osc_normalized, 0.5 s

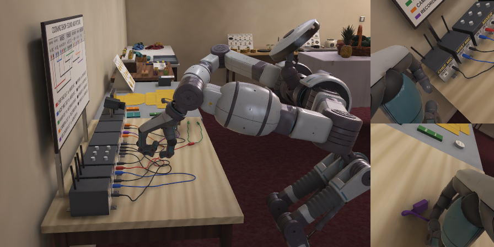R 669 -370 11, 13 2 -99, -11 -99 -4, 0, tips 24 49 134, 28 64 136, 9 56 79. L 784 557 232, 0 0 -100, -93 37 0, 6, tips 24 -39 133, 26 -77 135, 9 -55 92. Base. Camera 793 1691 702, -8 -95 -30, -100 9 0

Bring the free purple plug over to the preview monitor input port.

[0.026, -0.014, 0.061, 0.102, 0.365, 0.349, 0.99, 0.000, 0.000, 0.000, 0.000, 0.000, 0.000, 0.000, 0.000, 0.000, 0.000, 0.000, 0.000, 0.000, 0.000, 0.000, 0.89, 0.000, 0.000, 0.000, 0.000, 0.000, 0.000, 0.000, 0.000, 0.000, 0.000, 0.000, 0.000]
